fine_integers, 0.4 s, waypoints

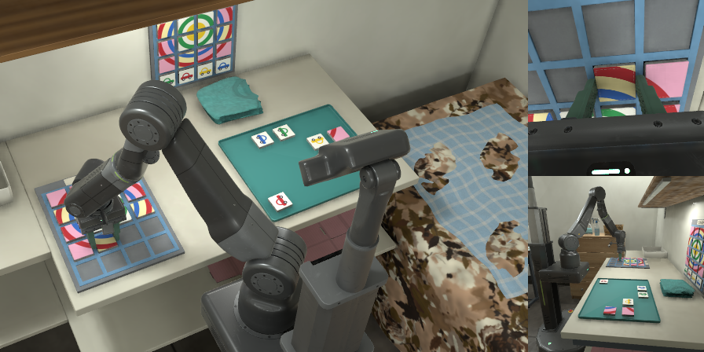R 421 272 26, 0 0 -100, 1 100 0, 50. Base. Camera -678 526 1473, 57 -37 -74, -47 -88 7
42092,27183,2618,-93,-31390,76,4951,0,0,0

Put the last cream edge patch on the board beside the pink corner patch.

42142,27178,2548,84,-31390,15,6450,23,58,1
